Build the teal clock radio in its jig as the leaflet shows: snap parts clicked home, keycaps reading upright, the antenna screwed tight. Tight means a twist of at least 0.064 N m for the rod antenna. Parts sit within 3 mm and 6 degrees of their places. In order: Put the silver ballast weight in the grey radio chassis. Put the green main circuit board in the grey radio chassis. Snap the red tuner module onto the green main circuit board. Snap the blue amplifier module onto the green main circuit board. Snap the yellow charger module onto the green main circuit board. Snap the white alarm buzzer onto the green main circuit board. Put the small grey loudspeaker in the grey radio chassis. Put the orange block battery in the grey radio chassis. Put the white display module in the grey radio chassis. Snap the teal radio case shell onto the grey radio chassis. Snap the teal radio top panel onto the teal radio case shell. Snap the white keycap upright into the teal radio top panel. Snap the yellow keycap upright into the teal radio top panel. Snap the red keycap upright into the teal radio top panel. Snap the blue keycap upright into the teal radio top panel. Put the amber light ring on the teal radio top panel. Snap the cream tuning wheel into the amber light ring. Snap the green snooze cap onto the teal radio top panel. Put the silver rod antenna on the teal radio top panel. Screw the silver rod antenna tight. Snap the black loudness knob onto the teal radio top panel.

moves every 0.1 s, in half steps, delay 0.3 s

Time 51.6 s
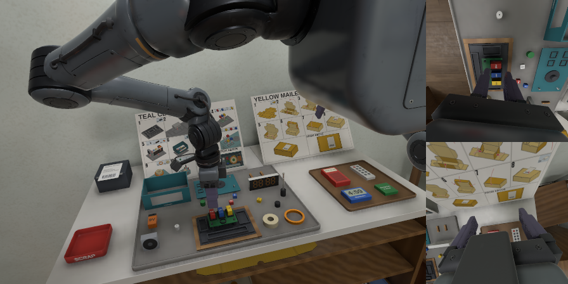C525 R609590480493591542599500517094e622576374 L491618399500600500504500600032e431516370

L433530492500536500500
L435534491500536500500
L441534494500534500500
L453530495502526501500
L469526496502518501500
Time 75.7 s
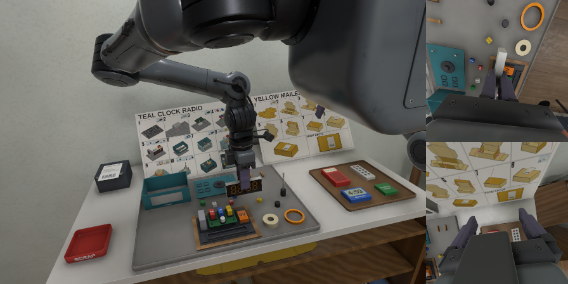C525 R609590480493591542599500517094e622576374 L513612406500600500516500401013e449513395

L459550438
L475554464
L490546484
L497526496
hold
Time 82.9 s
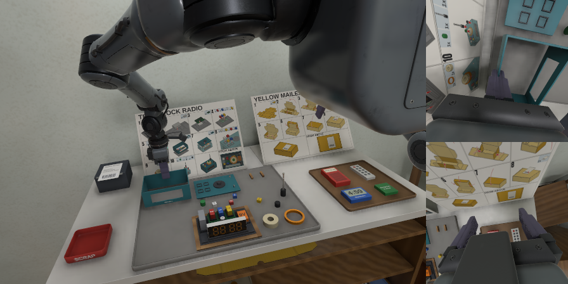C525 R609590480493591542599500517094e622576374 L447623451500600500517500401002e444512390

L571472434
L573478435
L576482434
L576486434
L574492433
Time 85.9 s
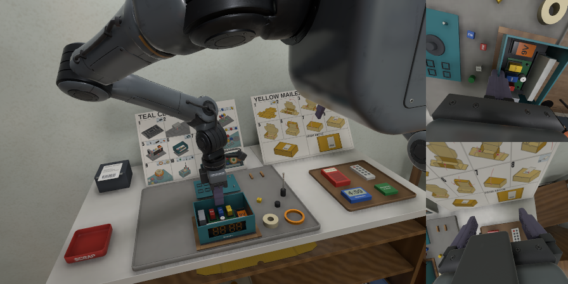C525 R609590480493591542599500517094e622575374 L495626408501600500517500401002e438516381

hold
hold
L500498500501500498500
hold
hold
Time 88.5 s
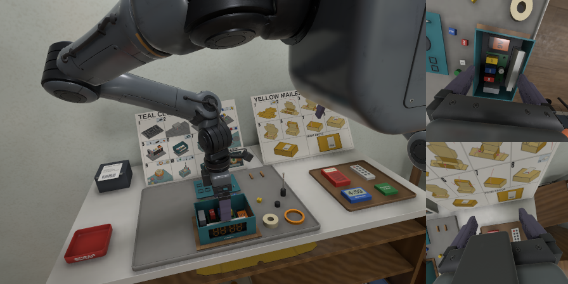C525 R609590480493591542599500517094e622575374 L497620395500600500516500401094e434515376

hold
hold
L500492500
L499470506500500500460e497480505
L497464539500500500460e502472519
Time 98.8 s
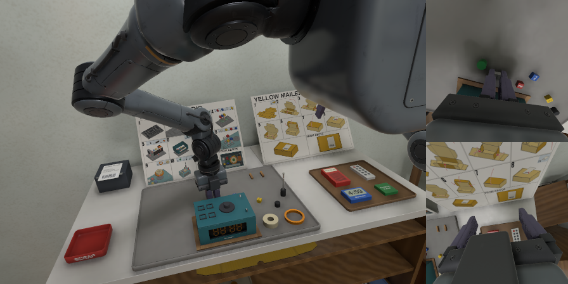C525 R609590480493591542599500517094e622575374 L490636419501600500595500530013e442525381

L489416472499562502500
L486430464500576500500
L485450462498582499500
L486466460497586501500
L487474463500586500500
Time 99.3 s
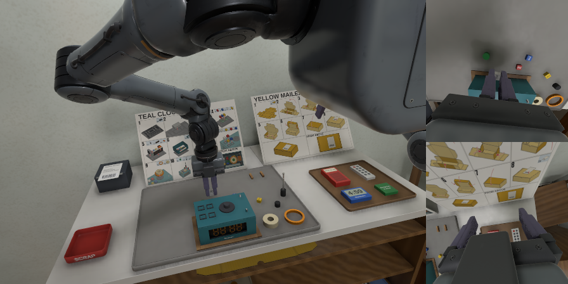C525 R609590480493591542599500517094e622575374 L489620416500600501600500502013e436516378

L485484462500584500500
L483494461500584500500
L486504464500582500500e487486476
L487514467498576499500
L490524475498556499500
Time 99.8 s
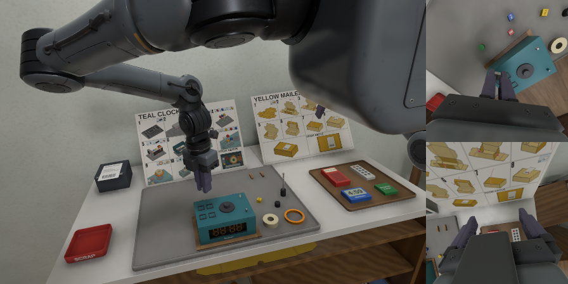C525 R609590480493591542599500517094e622575374 L485610405500600500571500430013e429509370

L493530481500536500500
L497520492502518501500
hold
hold
L500502500
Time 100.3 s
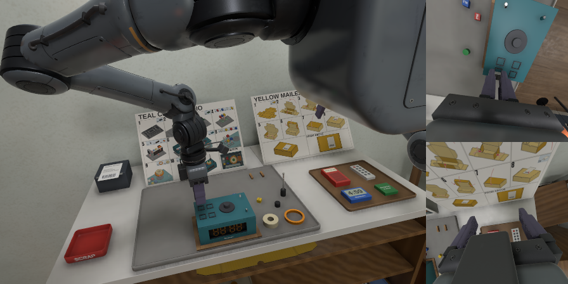C525 R609590480493591542599500517094e622575374 L482615397500600500519500402013e427508365

L500506500
L501510498
L501510498
L500510500
L500512500
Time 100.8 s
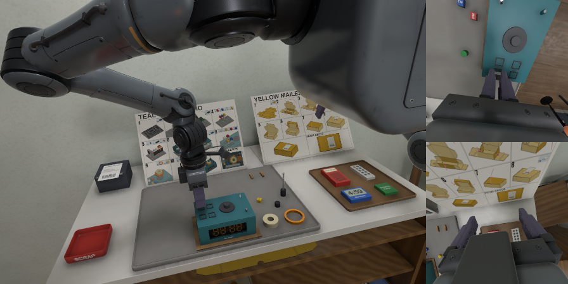C525 R609590480493591542599500517094e622575374 L482617397500600500517500401013e427509365

L500512500
L500510500
hold
hold
L500506500
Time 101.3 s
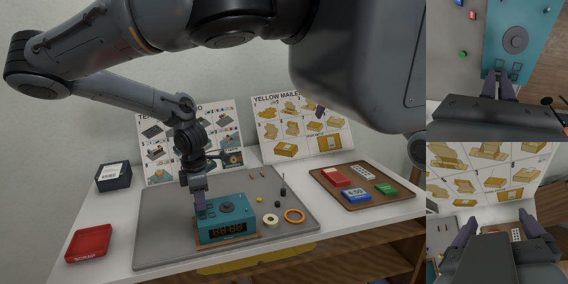C525 R609590480493591542599500517094e622575374 L482619397500600500517500401013e428510365

L500504500500500500510
L500504500500500500507
hold
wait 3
L502494501500500500510
L505470503500498500500
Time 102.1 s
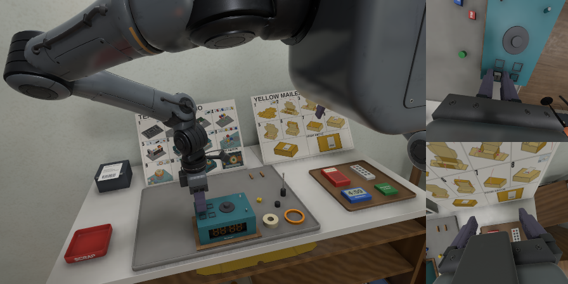C525 R609590480493591542599500517094e622575374 L482620397500600500517500401020e428510365

L512448508500492500500
L533446518500480500500
L558458528498470499500
L570476534498464499500
L570494534500464500500e547508578
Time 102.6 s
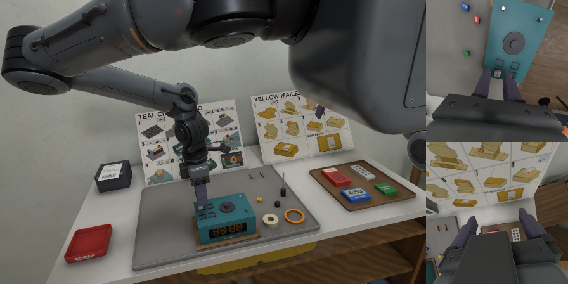C525 R609590480493591542599500517094e622575374 L484612398500600500521500402030e427508365

L571508532500464500500e553518574
L570514534500462500500e557524567
L571522532500462500500
L569528533500464500500
L569538533500464500500
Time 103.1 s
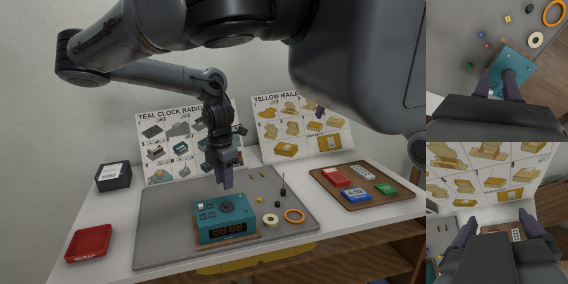C525 R609590480493591542599500517094e622576374 L503609407500600500552500415030e438510383

L569546533500464500500
L563560530500466500500
L554568526500470500500
L534562516502482501500
L516548508503492499500
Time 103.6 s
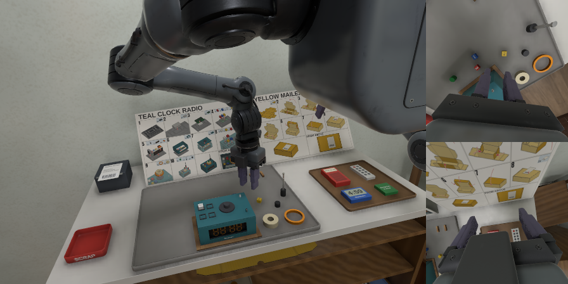C525 R609590480493591542599500517094e622575374 L522619416500600499578499438030e455520398

L504526502
hold
hold
L499510502500496500500
L499522502500494500500
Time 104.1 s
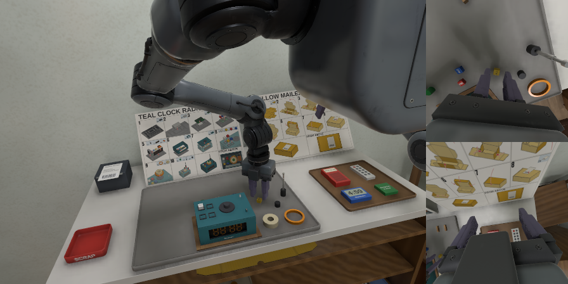C525 R609590480493591542599500517094e622575374 L528632419500600500585500448030e465529400

L500522500500496500500
L500516500
hold
hold
L500500500500500500470
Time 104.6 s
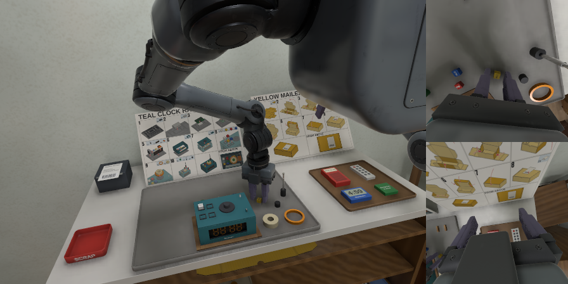C525 R609590480493591542599500517094e622575374 L528635420500600500587500451030e466531400

hold
hold
hold
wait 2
L500496500
L498474499
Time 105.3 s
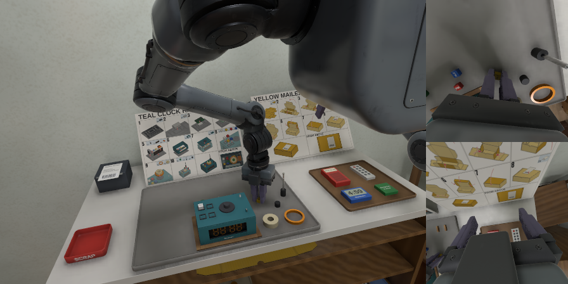C525 R609590480493591542599500517094e622575374 L528636420500600500587500451014e466531399

L496448498500502500500
L485428490500508500500
L474418481500516500500
L457426470499524502500
L447440463499530502500
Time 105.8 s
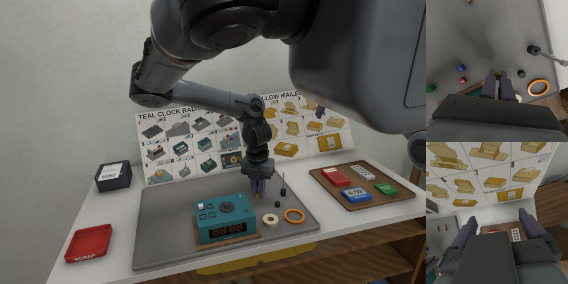C525 R609590480493591542599500517094e622575374 L527628419500600500586500449013e464529400

L443458457498532499500
L441474456498534499500e444468460
L438486457499534502500e447472457
L440492458500534500500
L440498458500534500500
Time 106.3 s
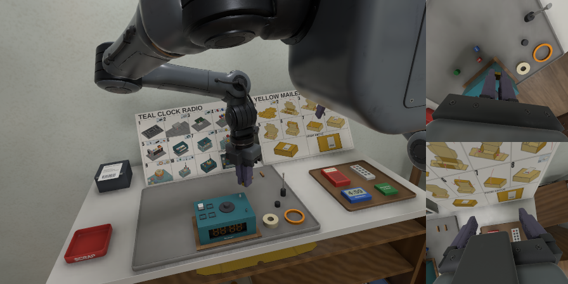C525 R609590480493591542599500517094e622575374 L514612410501600500571500429013e450517394

L440504458500534500500
L440508458500534500500
L441512456500534500500
L444516460500532500500
L448518464500528500500
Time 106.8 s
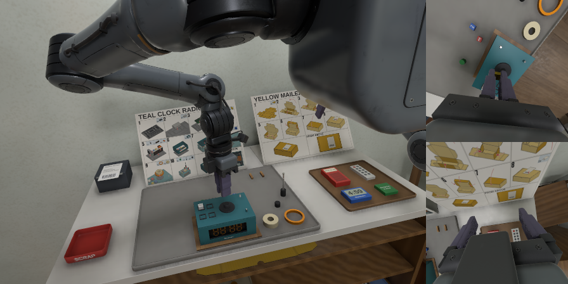C525 R609590480493591542599500517094e622575374 L498611398500600500544500410013e435512379

L458518471500522500500
L472518480500516500500
L486512491500510500500
hold
hold
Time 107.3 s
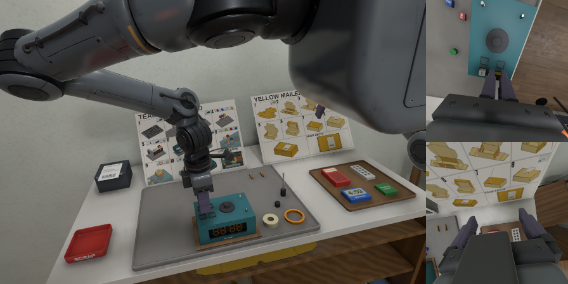C525 R609590480493591542599500517094e622575374 L485615389500600500521500402013e426509361

hold
L500502500
L501506498
L501510498
L501512498
L500512500
L500510500
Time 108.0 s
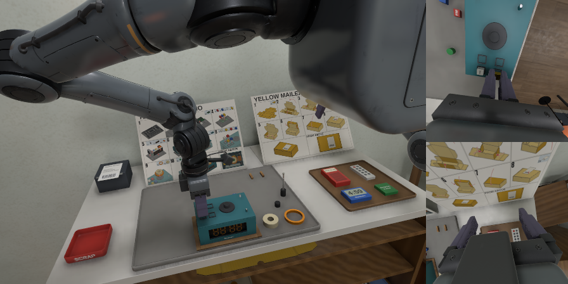C525 R609590480493591542599500517094e622575374 L484617388500600500517500401013e426509359

L500510500
hold
hold
L502506501
L502504501499500502510
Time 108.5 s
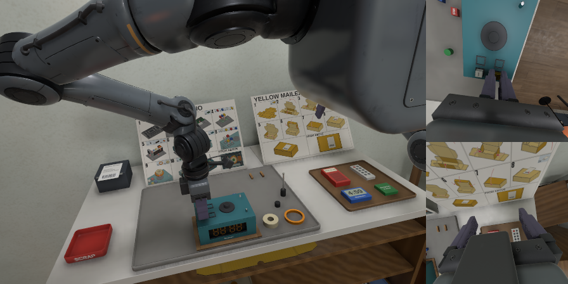C525 R609590480493591542599500517094e622575374 L484619388500600500516500401013e426511360

L502504501500500500507
hold
hold
hold
hold
L500494500
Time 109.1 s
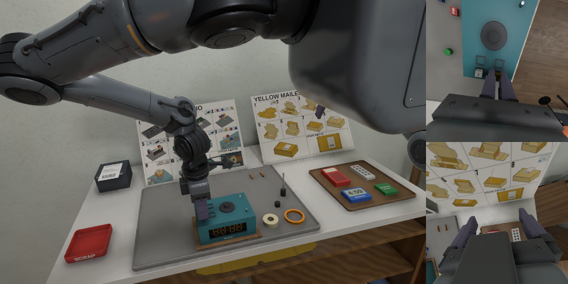C525 R609590480493591542599500517094e622575374 L484619388500600500517500401018e426511360

L502474501
L504454506
L516442527e508476530
L531442550
L543464567
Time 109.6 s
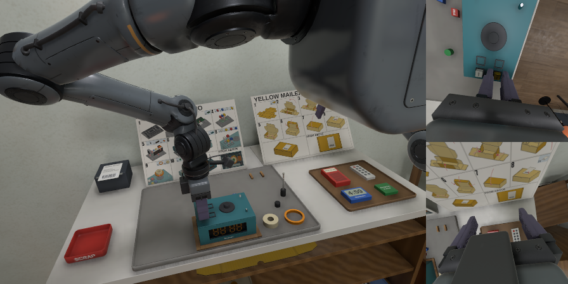C525 R609590480493591542599500517094e622575374 L484617388500600500516500401020e426510360

L549492574
L551518578
L549536574
L542552565
L537564553
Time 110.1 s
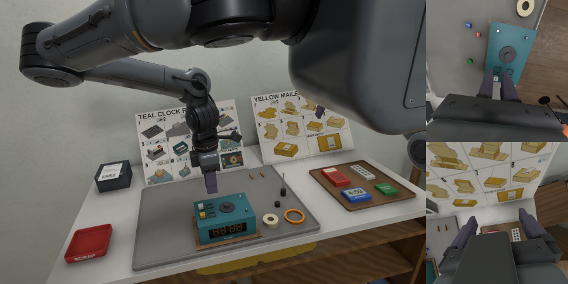C525 R609590480493591542599500517094e622576374 L493606402500600500517500401020e431507374

L528574540
L518574527
L508562515
L504544506
L499522502
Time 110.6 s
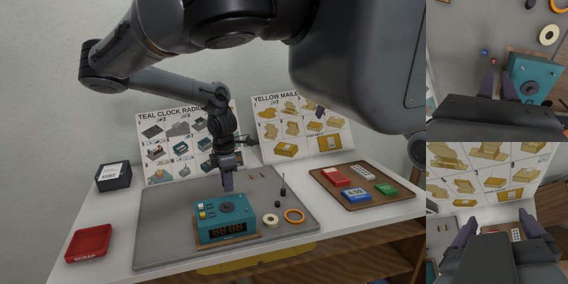C525 R609590480493591542599500517094e622576374 L503621418500600499517499401020e445517390

hold
hold
L500500500
L500502500
L500512500
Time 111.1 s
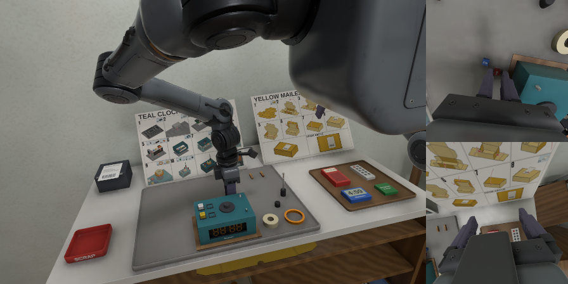C525 R609590480493591542599500517094e622576374 L505631420500600500516500401020e449522391

L500522500500498500500
L501522498
L500516500
L500508500
hold
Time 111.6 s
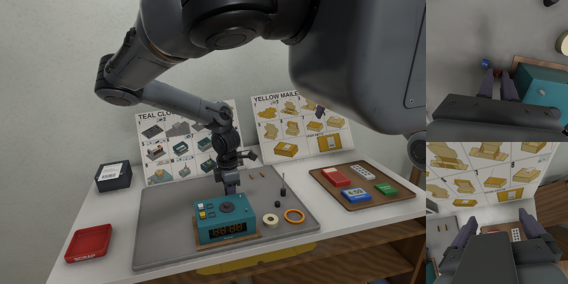C525 R609590480493591542599500517094e622576374 L505635420500600500517500402020e450523391

hold
L500500500500500500480
hold
hold
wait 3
L500494500
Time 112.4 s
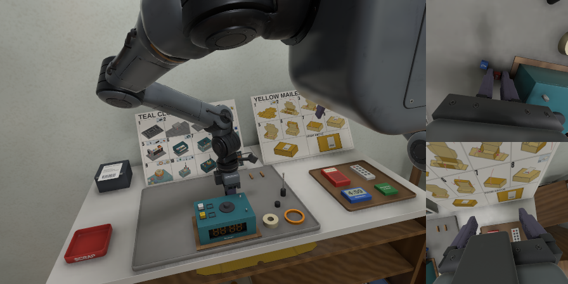C525 R609590480493591542599500517094e622576374 L505636420500600500517500402020e450525391

L500470500e493478505
L496442498
L490420489
L481410475
L468418456
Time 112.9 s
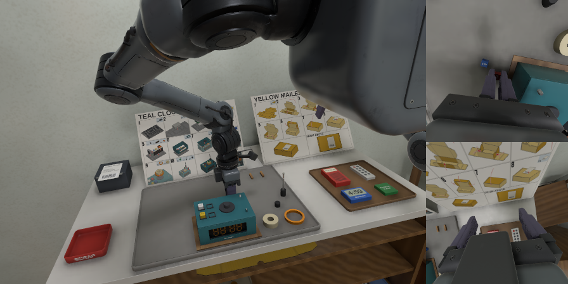C525 R609590480493591542599500517094e622576374 L505632420500600500517500402013e450523392

L454438438499502502500
L446474428
L446506428
L460524441
L473526463
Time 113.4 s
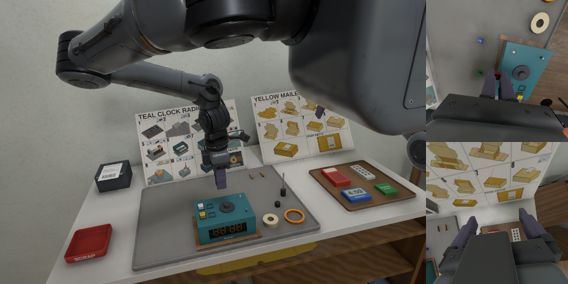C525 R609590480493591542599500517094e622576374 L496611409500600501516501401013e438511383

L488516483
hold
hold
hold
L500504500
